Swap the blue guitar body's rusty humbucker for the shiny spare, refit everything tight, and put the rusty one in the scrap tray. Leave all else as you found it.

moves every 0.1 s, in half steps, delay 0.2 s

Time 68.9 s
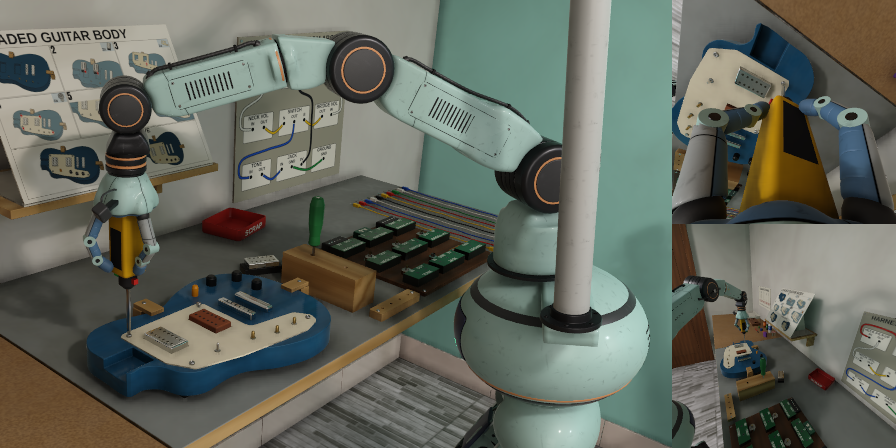C520 R424624523499600502421498561039t500474645i525513645m474513645e507544543

hold
hold
R498524500
hold
hold
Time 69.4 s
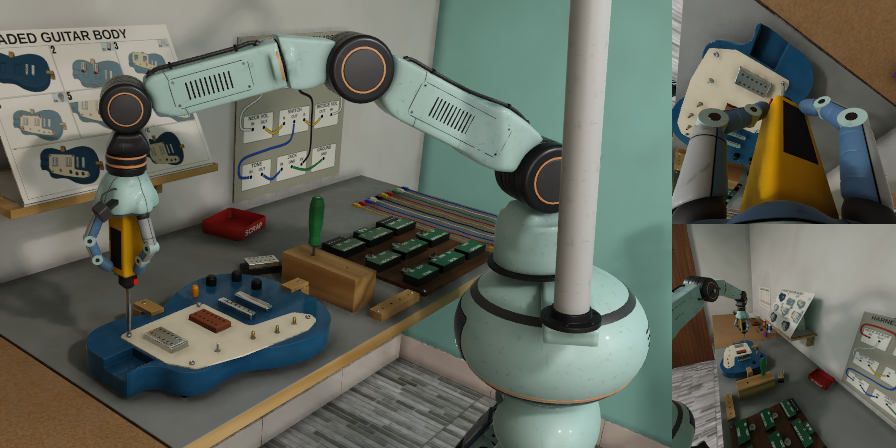C520 R424624523499600502421498561039t500474645i525513645m474513645e507544543

hold
hold
hold
hold
hold
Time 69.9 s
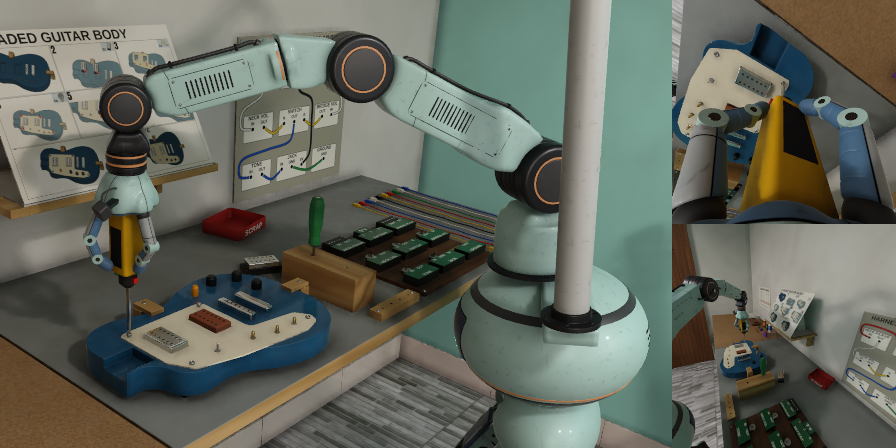C520 R424623523499600502421498561039t500474645i525513645m474513645e507544543

hold
hold
hold
hold
hold
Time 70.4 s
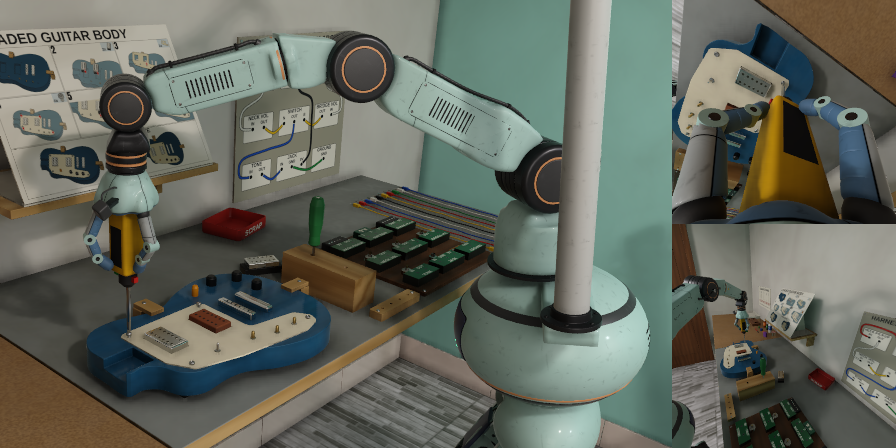C520 R424623523499600501421498561039t500474645i525513645m474513645e507544543

hold
hold
hold
hold
hold
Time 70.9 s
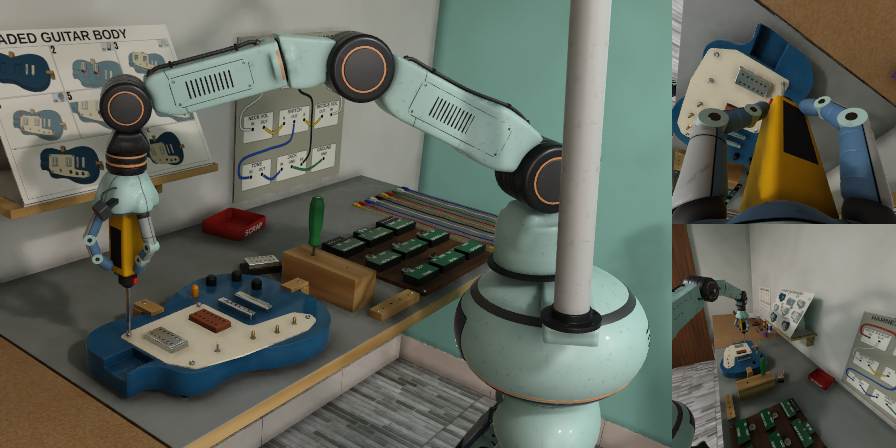C520 R424623523499600501421498561039t500474644i525513645m474512645e507544543

hold
hold
R498506498
R500486498
R509466494
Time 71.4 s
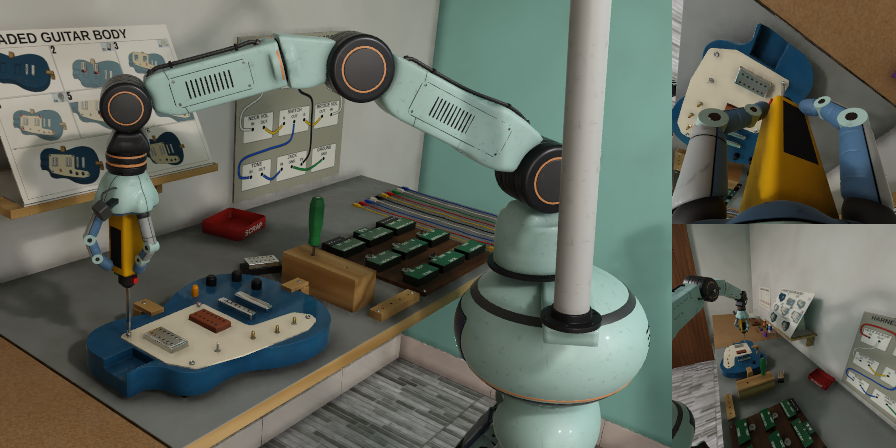C520 R424623523499600502421498561039t500474645i525513645m474513645e507544543

R524454487
R548470472
R567490458
R576498452
R579500454
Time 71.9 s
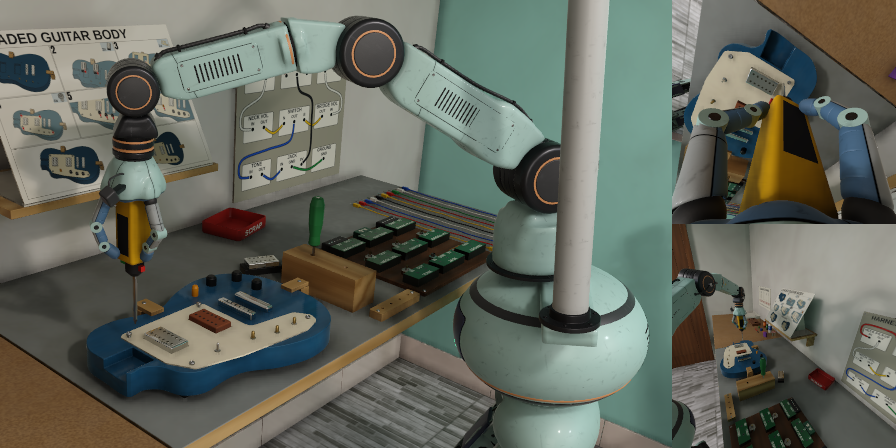C520 R430617520499600502421498561039t500474645i525513645m474513645e512536542

R571500457
R562498461
R546498473
R529500482
R515500491
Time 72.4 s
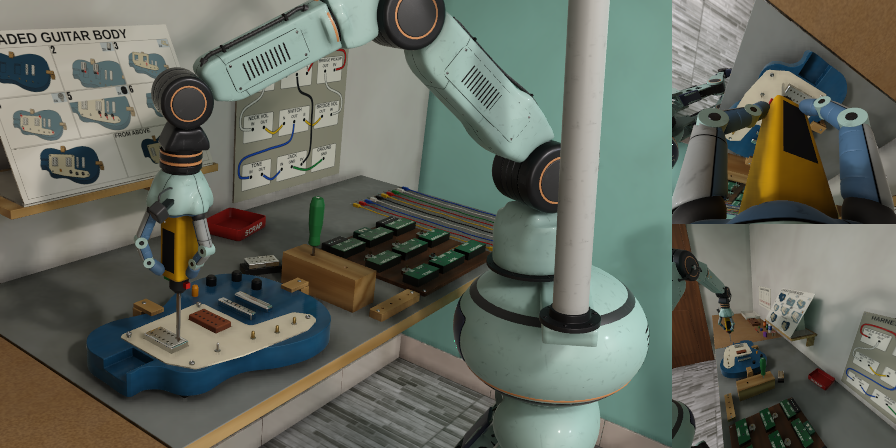C520 R450617507499600502421498561039t500474645i525513645m474513645e525520539

hold
hold
hold
hold
R502518502
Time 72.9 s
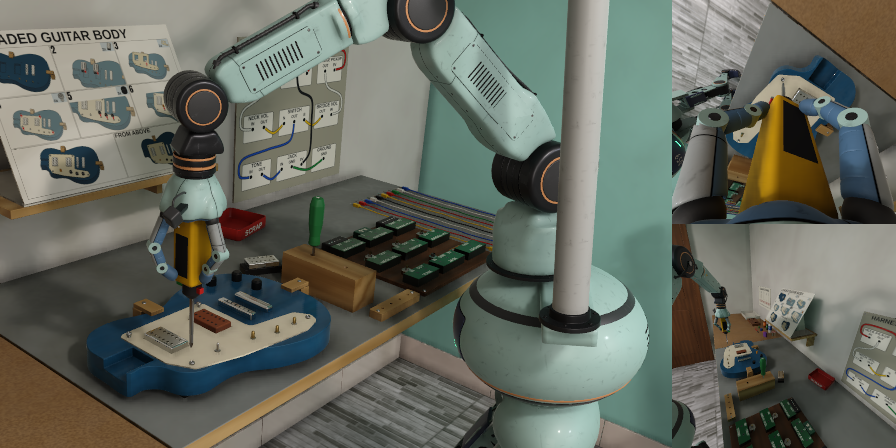C520 R453617505499600502421498561039t500474645i525513645m474513645e526520538

R502534502500502498500
R502536502
R500528500500500500500
R500520500
R500524500
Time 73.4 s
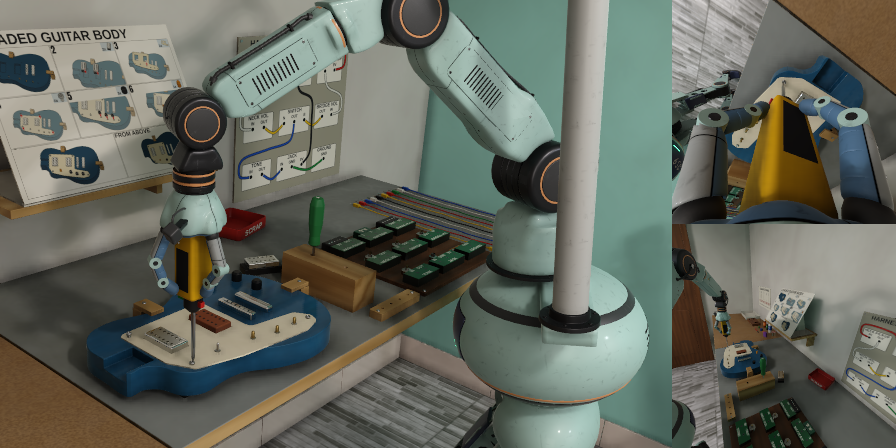C520 R453623506500600502421499562039t500474645i525513645m474513645e524522538

hold
R500526498
R500526498
hold
hold
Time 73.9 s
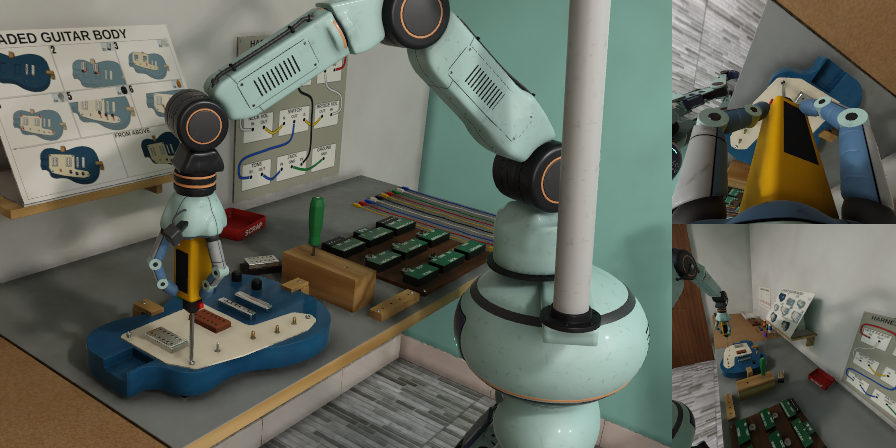C520 R453623506499600502421498561039t500474644i525514645m474513645e524522537

hold
hold
hold
hold
hold
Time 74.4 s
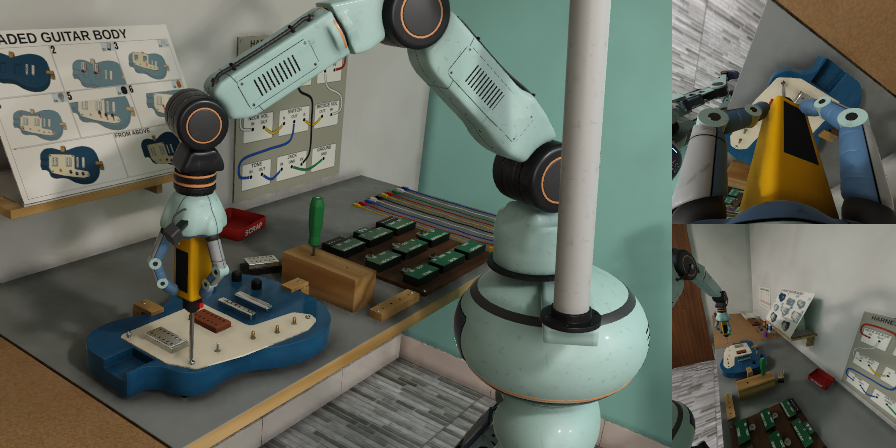C520 R453623506499600501421498561039t500474644i525513645m474513645e524522538

hold
hold
hold
hold
hold
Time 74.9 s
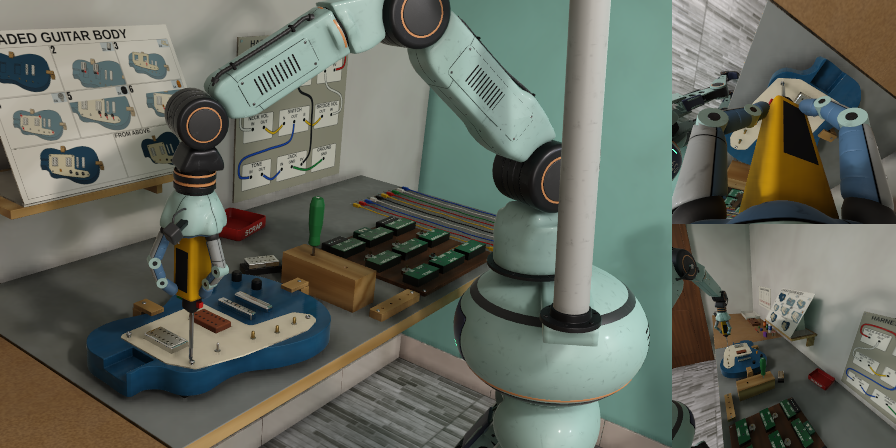C520 R453623505499600501421498561039t500474644i525513645m474512645e524522538

hold
hold
R502530502
hold
hold
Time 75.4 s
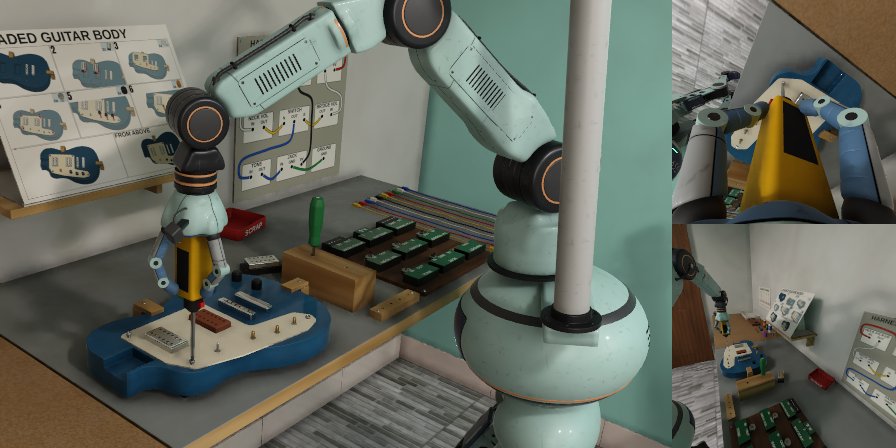C520 R453623505499600501421499561039t500474644i525513645m474512645e524522538

hold
hold
hold
hold
hold
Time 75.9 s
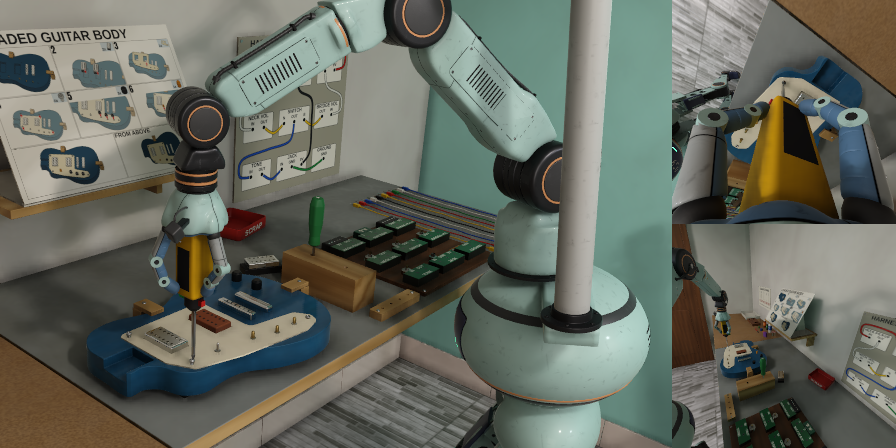C520 R453623506499600501421499561039t500474644i525513645m474513645e524522538

hold
hold
hold
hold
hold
